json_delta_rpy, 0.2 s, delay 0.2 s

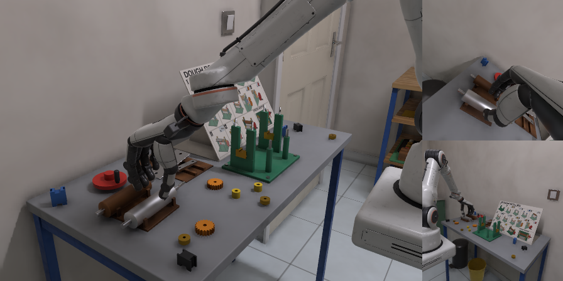R 597 347 73, 7 1 -100, 99 7 7, 46, tips 21 33 177, 30 100 178, 6 100 178, -18 101 172, -39 103 155. Base. Camera 51 881 496, 54 -76 -38, -81 -58 1

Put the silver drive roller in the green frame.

{"arm": {"position": {"x": 0.1, "y": 4.6, "z": -16.5}}}
